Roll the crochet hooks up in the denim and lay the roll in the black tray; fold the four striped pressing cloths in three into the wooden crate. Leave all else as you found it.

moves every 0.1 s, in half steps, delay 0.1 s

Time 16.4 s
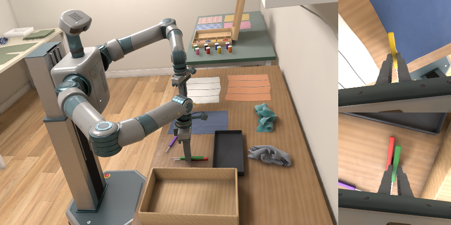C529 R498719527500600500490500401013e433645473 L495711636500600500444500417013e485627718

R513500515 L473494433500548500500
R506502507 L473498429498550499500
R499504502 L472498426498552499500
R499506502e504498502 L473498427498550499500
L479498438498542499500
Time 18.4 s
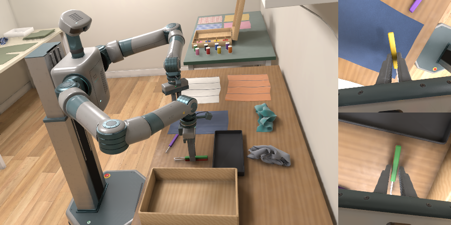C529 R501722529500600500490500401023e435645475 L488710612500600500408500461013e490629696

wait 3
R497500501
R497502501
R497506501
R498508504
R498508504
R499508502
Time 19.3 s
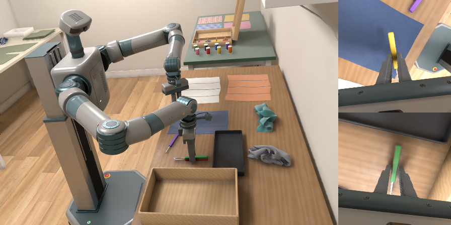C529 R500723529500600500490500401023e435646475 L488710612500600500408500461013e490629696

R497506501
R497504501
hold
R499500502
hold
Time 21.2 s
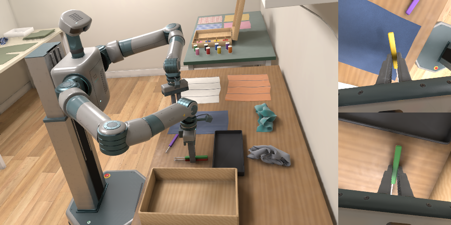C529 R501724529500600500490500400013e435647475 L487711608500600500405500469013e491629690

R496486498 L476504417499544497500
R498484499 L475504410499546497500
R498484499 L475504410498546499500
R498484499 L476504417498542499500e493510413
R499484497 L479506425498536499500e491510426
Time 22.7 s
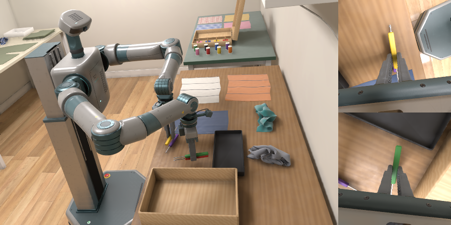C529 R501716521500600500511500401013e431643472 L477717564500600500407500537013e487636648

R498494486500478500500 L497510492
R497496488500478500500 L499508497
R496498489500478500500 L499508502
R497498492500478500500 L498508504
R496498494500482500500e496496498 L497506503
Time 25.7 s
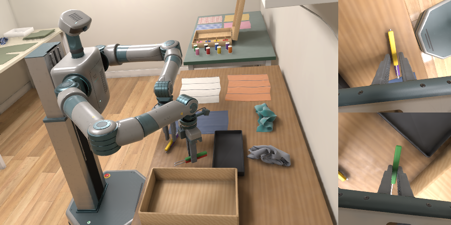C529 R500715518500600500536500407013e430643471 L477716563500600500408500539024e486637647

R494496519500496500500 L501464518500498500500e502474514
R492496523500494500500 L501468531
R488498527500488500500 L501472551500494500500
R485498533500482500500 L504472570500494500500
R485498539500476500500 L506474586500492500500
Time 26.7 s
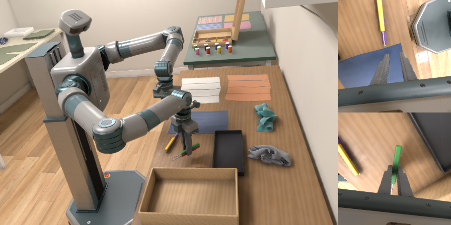C529 R495715533500600500562500422013e434643474 L479704594501600499404501529028e491627678

R482496549500468500500 L506488604502490501500e498492602
R482496549500470500500 L505492596502490501500
R482498551500474500500 L504496585502492501500
R483500554500474500500 L502496580502492501504
R480502559500474500500e530496522 L503498576502492501500
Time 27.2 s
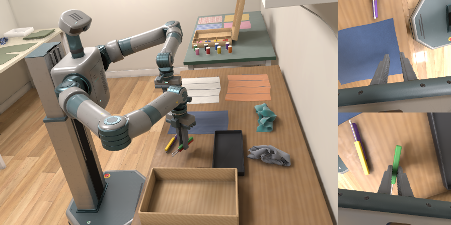C529 R491715543500600500578500438013e438643477 L480703615500600500403500523032e489625699

R480504564500474500500 L503498576500492500500
R480504565502474501500 L504500574500494500500
R480506564502476501500 L501498571500494500500
R483506558502478501500 L503498563502494501500
R486508551500482500500 L502498554502494501503
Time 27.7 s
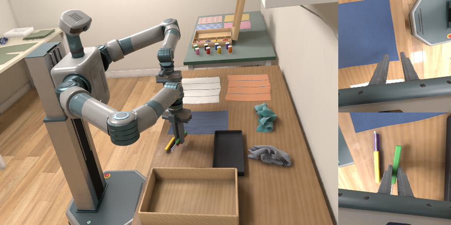C529 R487717557500600500589500454013e445643483 L481703630500600500402500517032e485626715

R488508541500486500500 L502500540e487498538
R490510528500490500500 L500500529500498500500
R493510515 L499498517
R498514505
R499516502 L497498501
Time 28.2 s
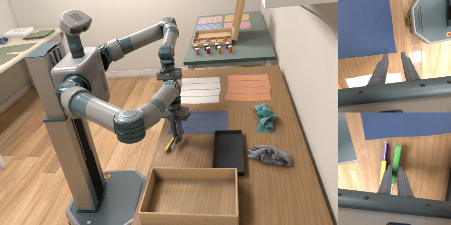C529 R486719563500600500592500461013e449645486 L481703636500600500401500516035e483626720

R497518501
R497518501
R497516501
R500514500
R500510500
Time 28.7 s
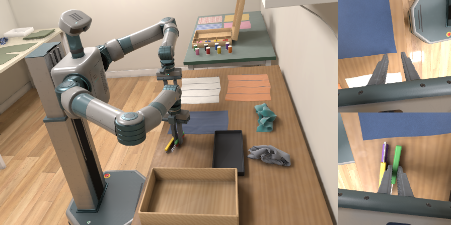C529 R486723563500600500592500461013e449647486 L481703636500600500401500516035e483626721

hold
hold
R497498501
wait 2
R497498501498500499510
R497498501498500499507
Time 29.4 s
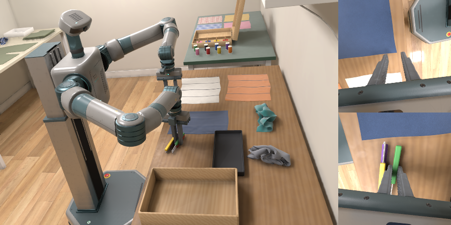C529 R486724563500600500592500461023e449648486 L481703636500600500401500516035e483626720

hold
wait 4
R499494502
R499488502
R499480502
R497474501
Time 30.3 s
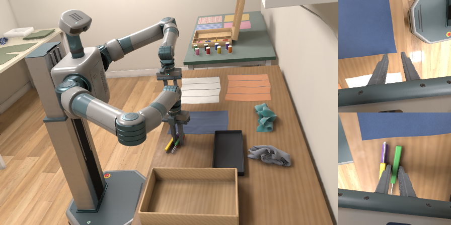C529 R486723563500600500592500461020e449647487 L481703636500600500401500516035e483626720

R498472499
R498470499
R498474499
R497480501500500500513
R495490502
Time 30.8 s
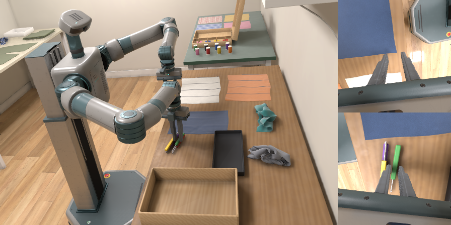C529 R486718562500600500592500461020e449644486 L481703636500600500401500516035e483626720

R490494502500500500515
R484498502
R478498501500500500512e495496496
R478498501e495498496
R484498502e497498497
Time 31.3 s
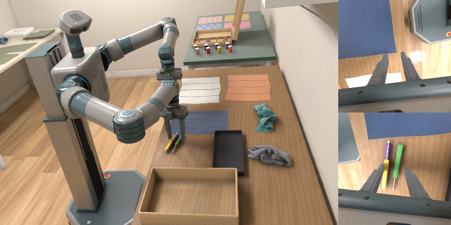C529 R483717563500600500592500461058e448644485 L481703636500600500401500516035e483625720

R490504502e500504500
R495508502e500504500
R497516501
R497522501
R497526501
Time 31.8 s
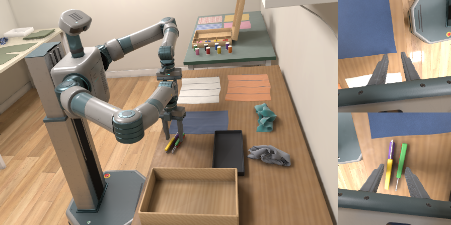C529 R481719563500600500592500461058e448645485 L481703636500600500401500516035e483626720

R497526501
R498522499
R500516500
hold
hold
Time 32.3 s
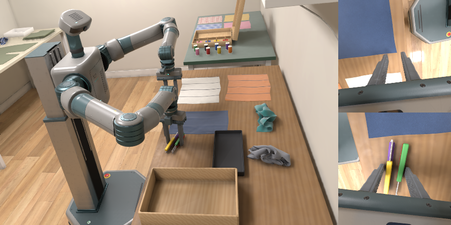C529 R481724562500600500592500461058e448648485 L481703636500600500401500516035e483626720

hold
R497498501500498500495
R497498503
hold
hold
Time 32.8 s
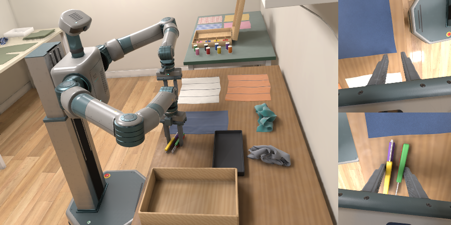C529 R481725563500600500592500461053e448648485 L481703636500600500401500516035e483626720

R497498501500500500496
R495498502
R495498502500502500495
R492498503
R492498503501500498495
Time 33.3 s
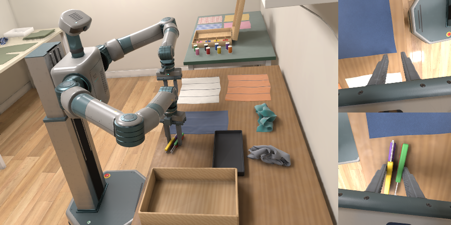C529 R481724563500600500592500461044e448648485 L481703636500600500401500516035e483626720

R492498503
R494498504500500500496
R494498504
hold
hold
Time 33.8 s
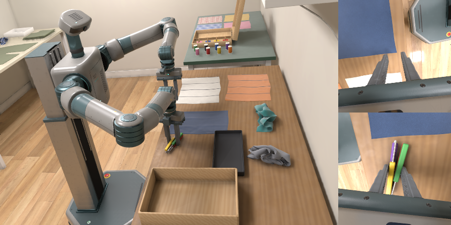C529 R480724564500600500592500461035e448648485 L481703636500600500401500516035e483626720

hold
R497498501500500500495
hold
R497498501
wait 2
R497500501500500500495
hold
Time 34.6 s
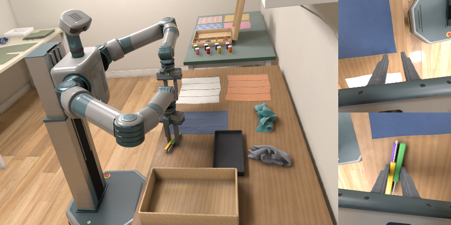C529 R479724564500600500592500461030e448648485 L481703636500600500401500516035e483626720

R497500501500500500495
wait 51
R497496501 L499498502
R497492501 L500498504
R498486504 L499498508
R498480504 L500498511
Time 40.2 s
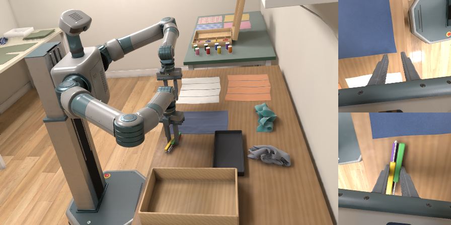C529 R479724564500600500592500461027e448647485 L482703637500600500401500516035e483626721

R500480504 L499498513
R499482506 L501498513
R501484512500498500500 L501498513
R505486518 L500500515
R511486529500494500500 L501500518
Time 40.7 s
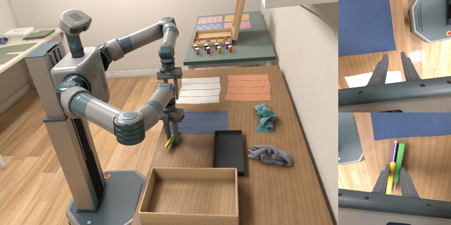C529 R479720565500600500592500461027e449646487 L482703639500600500401500515035e482626724

R514488541500492500500 L500500520
R518488552501490498500 L502498521
R520490559499490497500 L502498521
R522492563501488498500e547492556 L503498519
R523492565500488500500 L501498518
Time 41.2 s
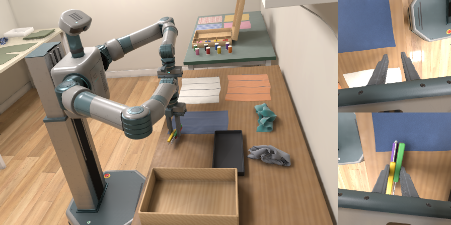C529 R483718575500600500595500467027e458645496 L482703643500600500401500516035e480626728

R524494563500488500500 L502498516
R522496563500490500500 L501498513
R521496560501490498500 L500498511
R521498560501492498500 L500498511
R523500561501492498500 L500498509
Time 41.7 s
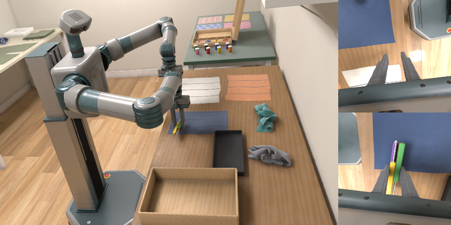C529 R489718589500600500597500476027e466644509 L483703646500600500401500516035e479627731

R522502564500492500500 L499498508
R523504565500492500500 L499500506
R522504563501492498500 L499500506
R521504555501492498500 L499498506
R517504549501492498500
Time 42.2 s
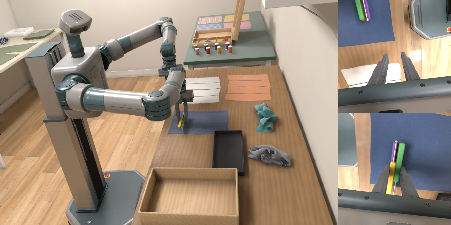C529 R494719603500600499598500481027e473645522 L483703648500600500401500515035e478627733

R513506539
R510506526 L497498501
R505508513e505500513
R500510504
R498512499
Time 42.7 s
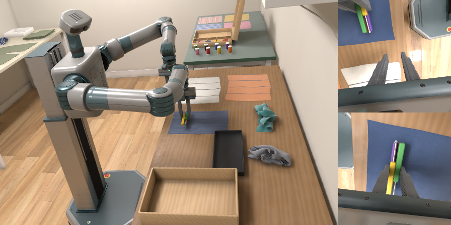C529 R497721610500600500599500484027e475646528 L483703649500600500401500516035e478627733

R498514499
R498514499
R498510499
hold
hold
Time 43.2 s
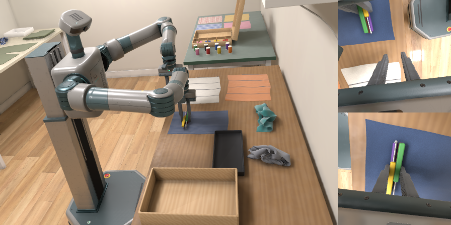C529 R497724610500600500599500484027e475648528 L483703649500600500401500516035e478627733

hold
hold
hold
R499500497
R497500497 L497500497
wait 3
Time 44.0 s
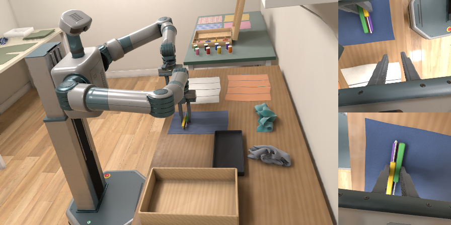C529 R496724610500600500599500484027e475648528 L483703649500600500401500516035e478627733

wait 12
R498498499500498500510
hold
hold
hold
hold
hold
R498496499
R498492499
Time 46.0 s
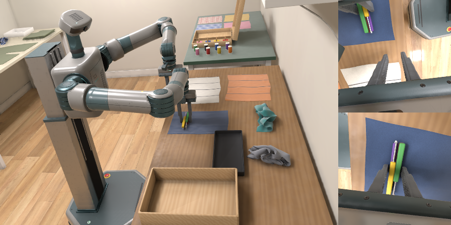C529 R496724610500600500599500485037e475648528 L483703649500600500401500516035e478627733

R498486499
R498476499
R498466499
R498460499
R498460499
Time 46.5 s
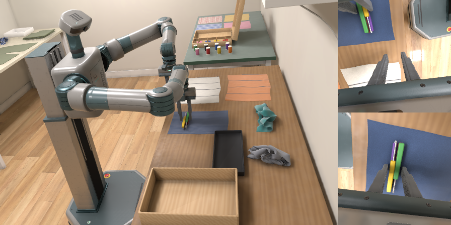C529 R497719610500600500599500485037e475645528 L483703649500600500401500516035e478627733

R498468499
R498474499
hold
hold
hold
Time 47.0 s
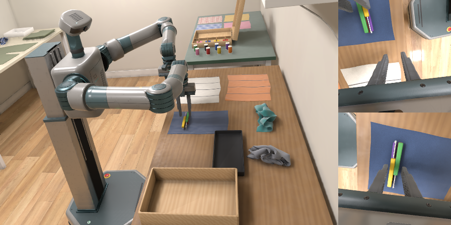C529 R496714610500600500599500485037e475642528 L483703649500600500401500516035e478627733

hold
R489498491 L497500497
R480498480 L497504492
R466498467 L496510485
R457498459 L494516480
R452498456 L493520477
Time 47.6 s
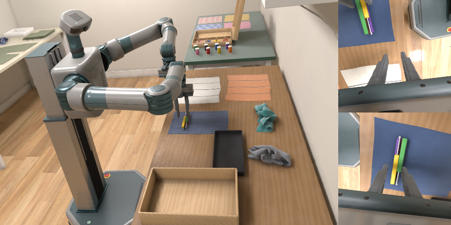C529 R492714605501600500599499485037e473642522 L483705647500600500401500516035e479628731

R452498461 L494524475
R456500472 L494524469
R460502478 L495526463e520512461
R462508483 L494528456e522512451
R464510486500502500496 L492532448
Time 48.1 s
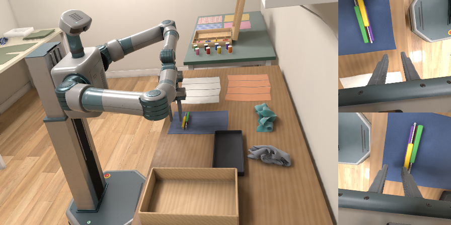C529 R483714598501600500599499485037e470643515 L482711639500600500401500516035e483631723

R465514489 L493532447
R469514491 L494532449500500500497
R475516493 L495530458
R483518494 L496530470
R490518498 L497526483
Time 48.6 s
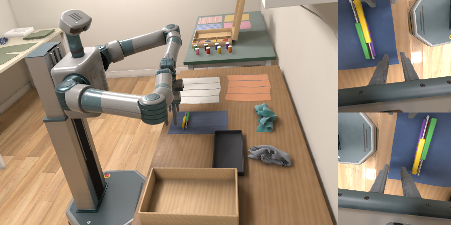C529 R477718596501600500599499484033e468645512 L481718629500600500401500516032e488636712

R496520500 L498524495
R497520501 L498522499
R497520501 L498520499
R497516501e500510500 L498516499
R498512499e500504500 L498512499
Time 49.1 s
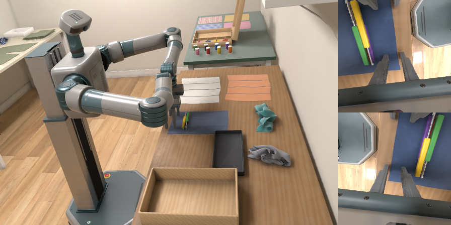C529 R477723596501600500599499484033e468648512 L481723628500600500401500515032e488639711

R500506500
hold
R497500501
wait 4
L497498501
hold
hold
R498500499 L499502502
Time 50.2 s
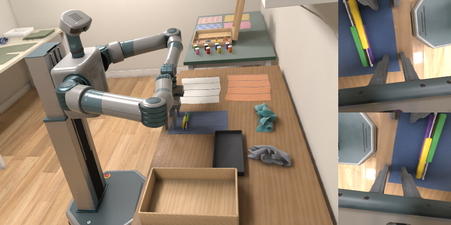C529 R477724596501600500599499484033e468648512 L481724628500600500401500515032e488640711

R498504499 L499504502
hold
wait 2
R499504502 L497506501
R499506502 L497508501
hold
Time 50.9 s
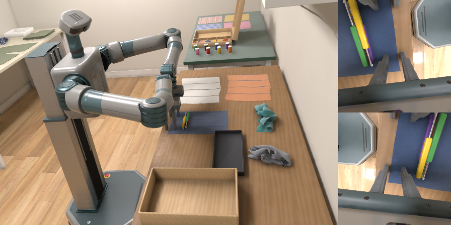C529 R477724596501600500599499484033e468648512 L481724628500600500401500516032e488640711

hold
R500506500501498503495 L499508502499500502496
hold
hold
hold
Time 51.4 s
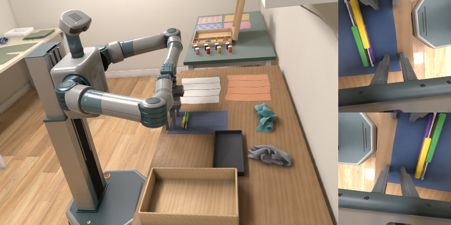C529 R477724596501600500599499485028e468649512 L482724628501600499401501516028e488640711

R497506501500500500497 L497508501502500501497
R500506500 L499508502
R500506500499500502496 L499508502501500503496
R503506499 L502508501
R503506499501500503496 L502508501499500502497
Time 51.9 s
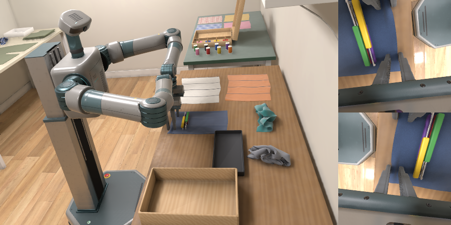C529 R477724596501600500599499485021e468648513 L482724628501600500401501516022e488640711

R504504500 L504508500
R504504500500500500497 L504508500501500503496
R507504499 L506508501
R507504499500500500497 L506506501502500501497
R507504499 L506506501500500500500
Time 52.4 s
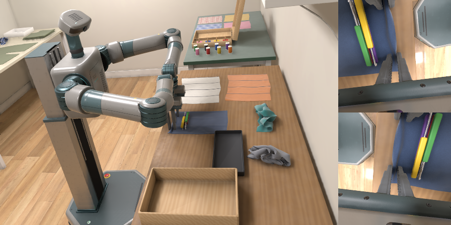C529 R478724596501600500599499485011e468648512 L483724628500600500401500516011e488640711

R505504498499500502497 L506506501500500500497
hold
R503504499500500500497 L504506502500498500497
R503504499
R503504499 L502506501500500500504
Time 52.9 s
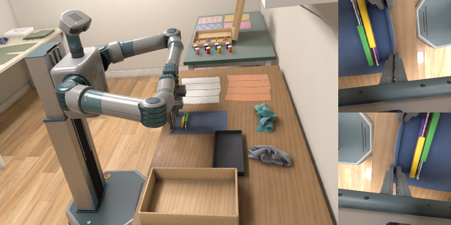C529 R480724596500600500599500485007e468648512 L484724628500600500401500515003e488640711

hold
hold
L500506500500500500495
hold
hold
L499506502
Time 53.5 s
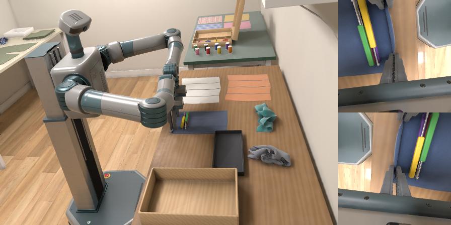C529 R480724596500600500599500485007e468649512 L485724628500600500401500516003e488640711

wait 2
R500500500 L499502502
R500494500 L499496502
R500488500 L500490500
R500480500 L500482500
R501476498501500503500 L500478500501500503500e500482500
R503476499500500504500 L503478499502500505500
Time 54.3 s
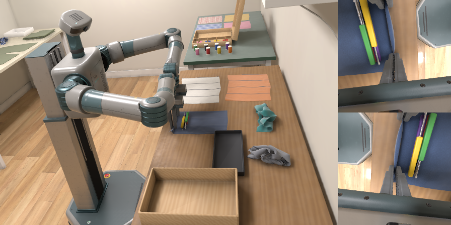C529 R480722596500600500599500485007e468647512 L485722628500600500401500516003e488639711

R507478499501500512500 L507480499502500510500
R510480498502500514500 L510480498502500514500
R512480499503500517500 L512480499503500517500
R512482499503500519500 L512480499504500519500
R513482499504500521500 L513482499504500519500
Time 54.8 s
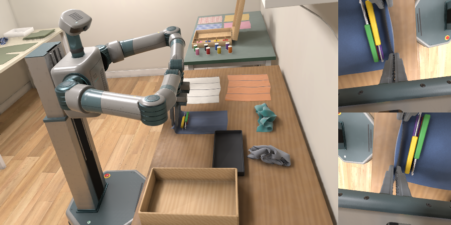C529 R482717595489599502598511485007e468645512 L487718628489599502402489516003e488637710

R516482498504500521500 L514482498504500521500
R519484497505500524500 L517484497505500524500
R519486496504500526500 L519486496504500526500
R519490496504500526500 L521490496504500526500
R519492496504500526500 L521492498504500526500
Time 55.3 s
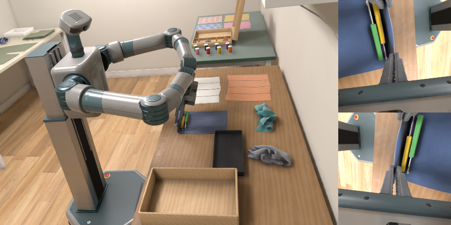C529 R487714595470595505594530485007e470647515 L492715627470595504406470515003e490639705

R519494497504500526500 L519494497506500527500
R517496497505500524500 L517498497504500526500
R517500497503500523500 L516500498505500524500
R516502498504500521500 L516502498505500522500
R514502498504500521500 L514500498506500520500
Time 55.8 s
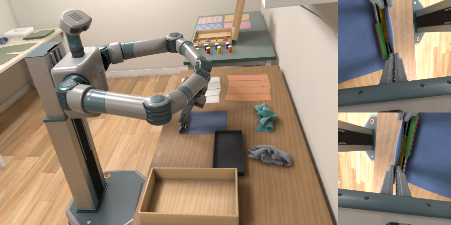C529 R491714594452588507587548487007e472651521 L496714626452588507414452514003e491644698

R512500499504500519500 L512502499504500519500
R510502498503500517500 L509502500503500517500
R507502499502500514500 L507504499502500516500
R507506499501500513500 L507504499502500514500
R507506499501500512500e511506529 L507506499503500512500
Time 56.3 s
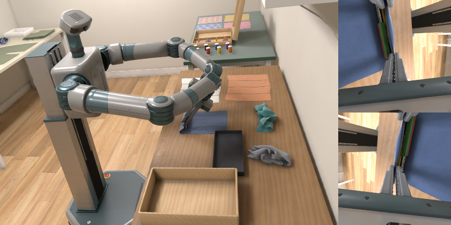C529 R494715594441580510579560488007e474655526 L499715626440580509421440512003e492649690

R505506498500500509500 L504506500502500510500e500510470
R503502499499500506500 L503504499501500507500
R500500500
hold
R498500499500500500500
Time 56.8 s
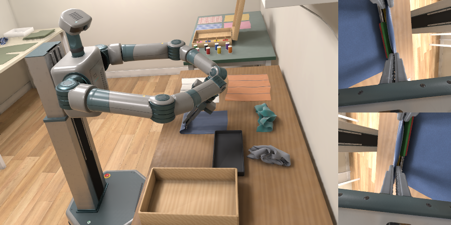C529 R495716593437577510576564488007e475655529 L500716626436577510424436512003e492650687

R498498499
hold
R498498499500500500505
R497496501
R496496500500500500503
